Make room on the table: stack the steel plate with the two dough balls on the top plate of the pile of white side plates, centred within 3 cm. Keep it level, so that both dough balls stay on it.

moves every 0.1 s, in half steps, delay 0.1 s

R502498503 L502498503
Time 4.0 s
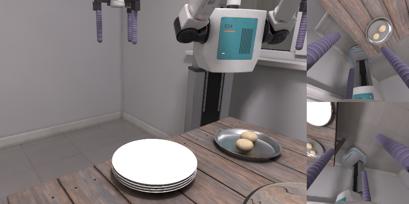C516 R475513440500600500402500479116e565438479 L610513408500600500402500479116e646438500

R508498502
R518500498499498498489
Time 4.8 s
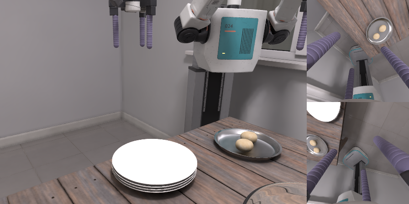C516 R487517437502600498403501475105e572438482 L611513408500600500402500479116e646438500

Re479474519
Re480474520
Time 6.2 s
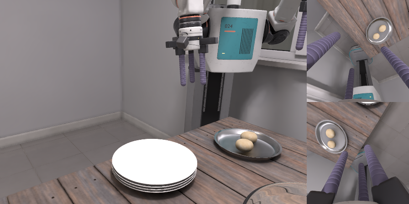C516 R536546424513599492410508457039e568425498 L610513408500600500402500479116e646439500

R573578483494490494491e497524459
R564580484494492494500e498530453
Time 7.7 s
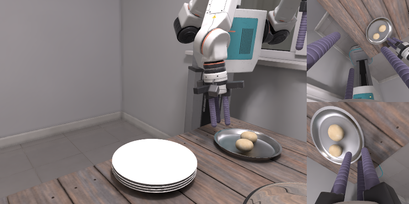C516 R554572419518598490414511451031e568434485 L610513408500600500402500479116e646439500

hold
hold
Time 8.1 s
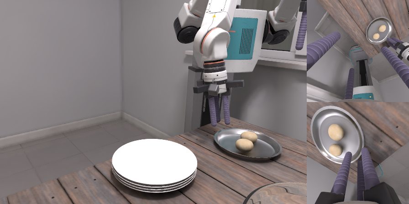C516 R554572419518598490414511451031e568435484 L610513408500600500402500479116e646439500

R504530499
R504534499
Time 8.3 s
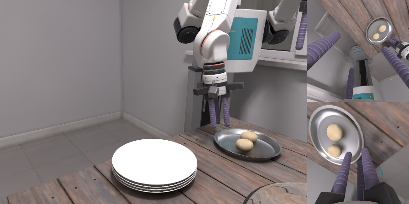C516 R554575419518598490414511451031e568437482 L610513408500600500402500479116e646439500

R503530501e489518476
R501522502
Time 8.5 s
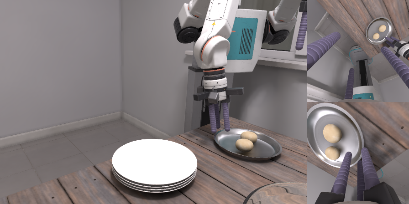C516 R555579419518598490414511451031e566438480 L610513408500600500402500479116e646439500

R496510505
R489504509
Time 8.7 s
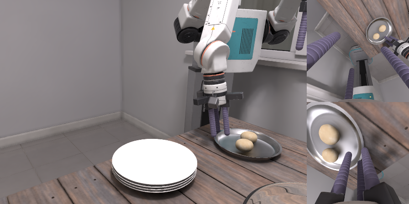C516 R554582419518598490414511451031e565439479 L610513408500600500402500479116e646438500

R476500518
R463498524
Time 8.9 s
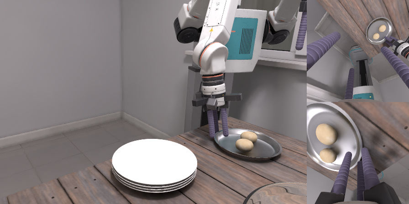C516 R553582420518598490414511451031e563438478 L610513408500600500402500479116e646438500

R457498529
R453498531
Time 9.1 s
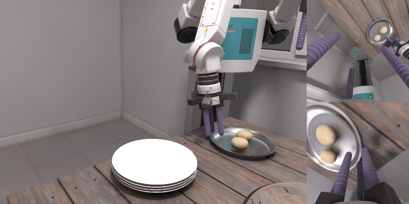C516 R548582423518598490414511451031e559437479 L610513408500600500402500479116e646438500

R453500531e455490496
R452498529e453490498
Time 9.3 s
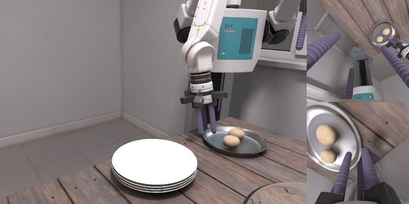C516 R543582426518598490414511451031e554435479 L610513408500600500402500479116e646439500

R451498530e461494499
R455500530
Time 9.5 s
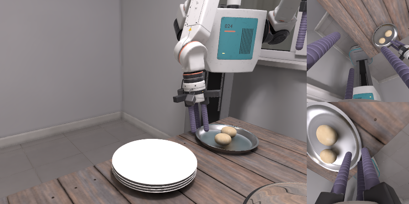C516 R537582429518598490414511451031e549434479 L610513408500600500402500479116e646439500

R458498530
R462496525498500501500
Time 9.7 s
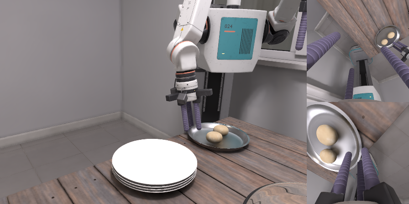C516 R532582432518598490414511451031e545433479 L610513408500600500402500479116e646439500

R473498518
R485500510
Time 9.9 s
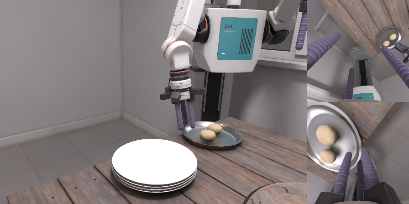C516 R528582434518598489414510451031e541432480 L610513408500600500402500479116e646439500

R498498504498500497500
R504498499493500490500
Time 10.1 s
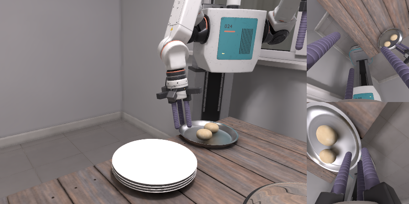C516 R527582435518598489414511451031e539432480 L610513408500600500402500479116e646439500

R504500499491500482500e419502501
R506500501486500476500e400508504
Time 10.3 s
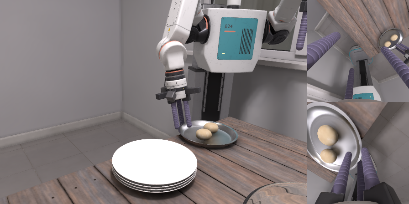C516 R528582435523596486414513450031e530432481 L610513408500600500402500479116e646439500

R507502500483500471500e388516509
R508502497480500470500e390526511
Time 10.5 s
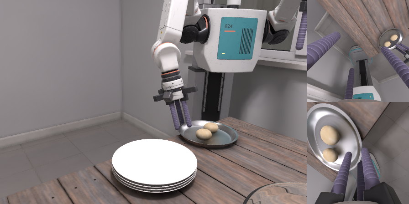C516 R528583435533592481416519449031e518433482 L610513408500600500402500479116e646439500

R509502496481500472500e400532508
R509500496482500473500e415536506
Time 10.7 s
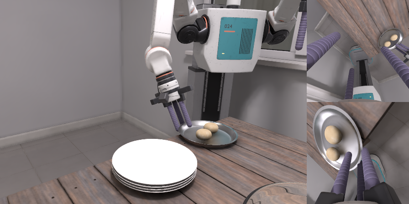C516 R529583434543587474418525448031e507436484 L610513408500600500402500479116e646439500

R506500498486500478500e434532505
R501500502490500485500
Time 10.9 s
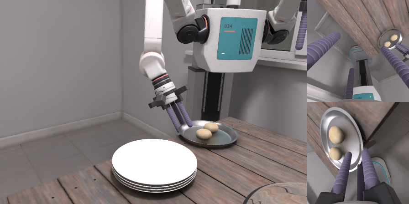C516 R530584434551580469421530446031e499439485 L610513408500600500402500479116e646439500

R501498502
hold
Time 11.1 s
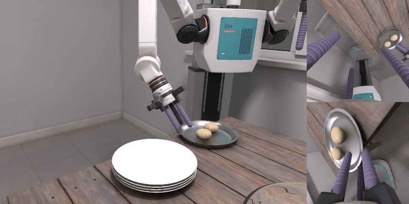C516 R530584434555577467423532445031e496441486 L610513408500600500402500479116e646439500

hold
R502498503500500500469
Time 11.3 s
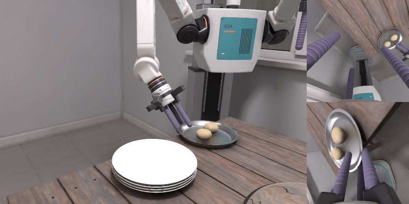C516 R530584433555577467423532445031e496441486 L610513408500600500402500479116e646439500

hold
hold
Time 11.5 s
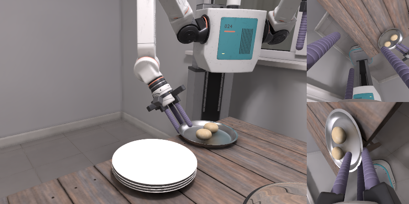C516 R530584434555577467423532445031e496441486 L610513408500600500402500479116e646439500

hold
hold
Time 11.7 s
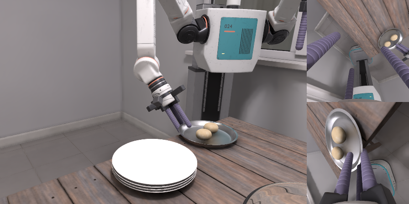C516 R530584434555577467423532445013e496441486 L610513408500600500402500479116e646439500

hold
R501496502
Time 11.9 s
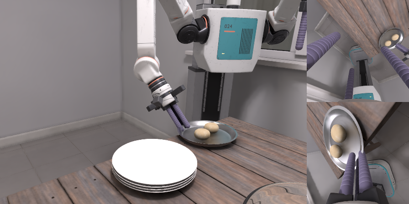C516 R530584434555577467422531445012e496441486 L610513408500600500402500479116e646439500

R501492502
R501486502
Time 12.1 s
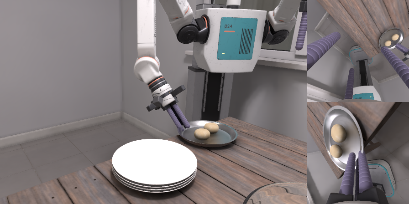C516 R530583434554577467422532445012e497440486 L610513408500600500402500479116e646439500

R502476499498500497500
R498470497
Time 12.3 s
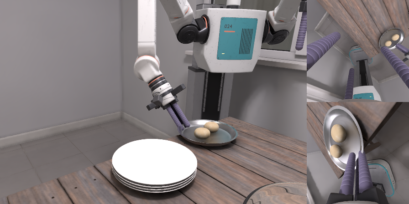C516 R530581433555577467423532445012e498439486 L610513408500600500402500479116e646439500

R496472498498500497500
R498478497498500497500
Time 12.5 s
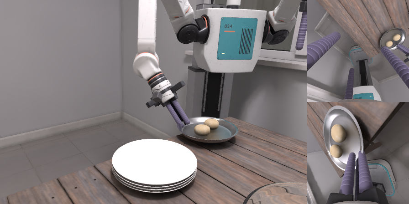C516 R529579433555576467423532445011e499437487 L610513408500600500402500479116e646439500

R499488498
hold
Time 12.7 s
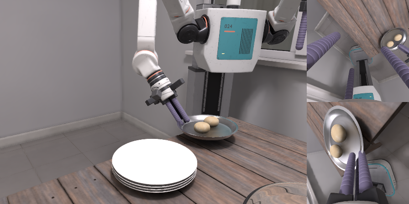C516 R529578432556576467423532445011e500437488 L610513408500600500402500479116e646439500

R501496502
R502494503498500497500
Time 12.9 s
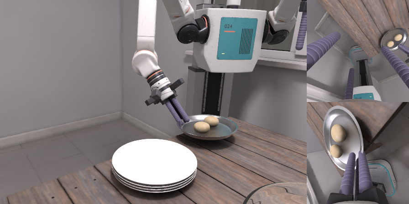C516 R529578432556576467423532445011e500437488 L610513408500600500402500479116e646439500

hold
R501496502
